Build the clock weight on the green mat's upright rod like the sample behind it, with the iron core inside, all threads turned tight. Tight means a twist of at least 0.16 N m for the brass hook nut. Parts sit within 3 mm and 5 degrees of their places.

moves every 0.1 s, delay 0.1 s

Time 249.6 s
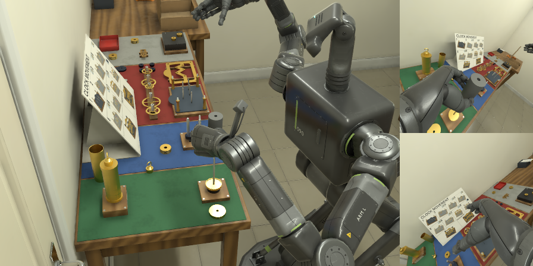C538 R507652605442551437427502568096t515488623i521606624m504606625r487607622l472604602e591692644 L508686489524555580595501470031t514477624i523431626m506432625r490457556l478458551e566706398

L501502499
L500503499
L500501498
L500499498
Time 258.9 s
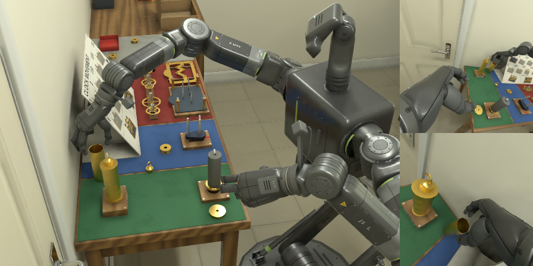C538 R421711508500600500415500447057t515511625i524583626m506583625r490540566l479539559e494658579 L521679437474564572594500534056t515489624i523418626m506417625r490460566l479461560e616692380

R500506501t500504500i500495500m500495500l500500501
R501503501t500504500i500495500m501495500r500500501l500500501
R501501501i500495500m501495500
Rt500504500i500495500m500495500
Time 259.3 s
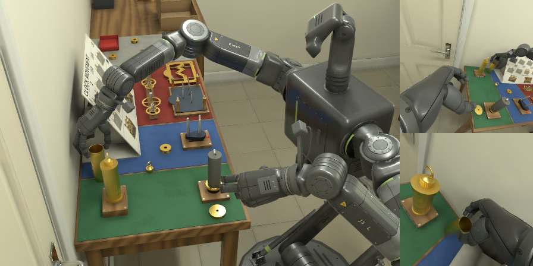C538 R421714508500600500415500447046t515517625i524577626m506577625r491540566l479539560e494659579 L521679437474564572594500534056t515489624i523418626m506417625r490460566l479461560e616692380

Rt500504500i500494500m500495500
Rt500499500i500494500m499500500
Rt500502500i500499500m500499500
Rt500508499i500498499m500497499r500500499l500500499
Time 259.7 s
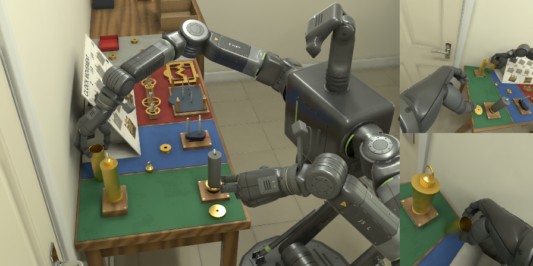C538 R421714508500600500415500447040t515518625i524572626m506574626r490540566l478539560e494659580 L521679437474564572594500534056t515489624i523418626m506417625r490460566l479461560e616692380

Rt501515497i499496498m500494498r500500497l501500497
R501498501t501511498i499495499
R501493501t501511498i499494499m500493498r500500497l501501497
R502487500r500500497l501501497
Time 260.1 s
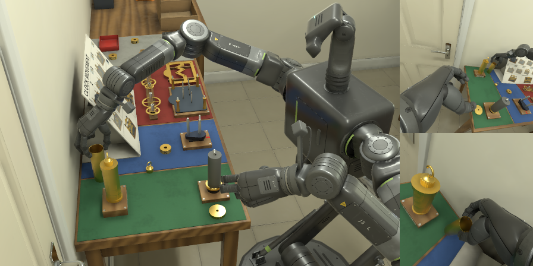C538 R421714508500600500415500447038t515520624i524572625m506574625r490540564l479539558e494659580 L521679437474564572594500534056t515489624i523418626m506417625r490460566l479461560e616692380

R506480499500499500500t500511498r500500497
R511474499500497500500r500500497l500500498
R518466498500495500500t500513498i499493499r500500497l500500498
R524458497500494500500t501514497m500492498l500500498
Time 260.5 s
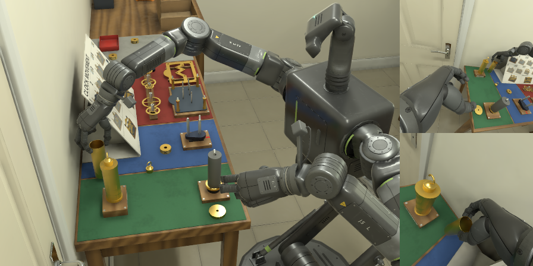C538 R423709507500600500416500446038t515520624i524572625m506573625r490540560l479540555e495657580 L521679437474564572594500534056t515489624i523418626m506417625r490460566l479461560e616692380

R529450495500493500500t501515497i499492499r500501498l500501498
R532446495500493500500
R533444495500493500500r499501499l500501499
R534445495500492500500r499501499l500501499
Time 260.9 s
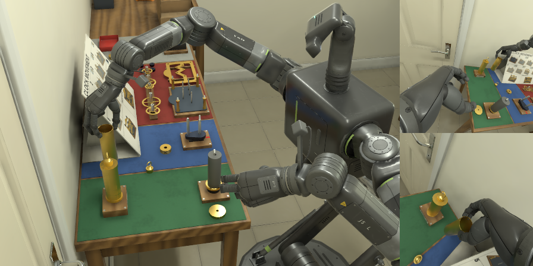C538 R433691506500600500421500439037t515520624i524572626m506573625r491541558l479541552e499649583 L521679437474564572594500534056t515489624i523418626m506417625r490460566l479461560e616692380

R539450494500492500500e512483505
R546458493500493499500
R554472491500494499500r500501499
R560484491500495499500
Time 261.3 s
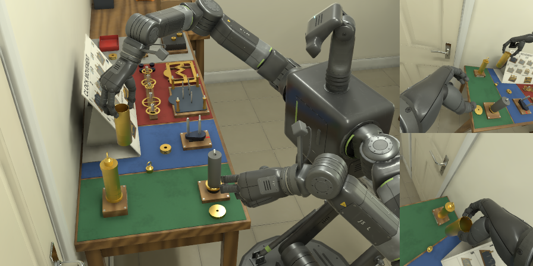C538 R447673503500600500427500431037t515520624i524571626m506573625r490541557l478542551e504642585 L521679437474564572594500534056t515489624i523418626m506417625r490460566l479461560e616692380

R563495490500495500500
R564498490500495500500
R563500490500495500500e511490508
R562500490500496499500e511490505 L500499501
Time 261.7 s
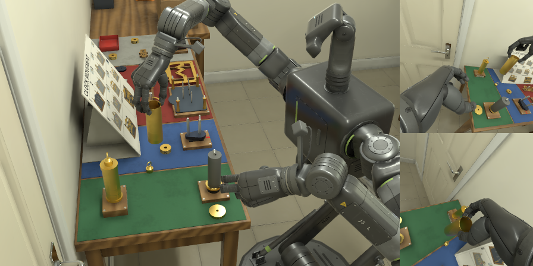C538 R471669498499600500432500427037t515520624i524571626m506573625r490542556l478542551e510636590 L521679437474564572594500534056t515489624i523418626m506417625r490460566l479461560e616692380

R561500491500496499500e511489502
R558500491500496499500
R551499492
R542499494500497500500
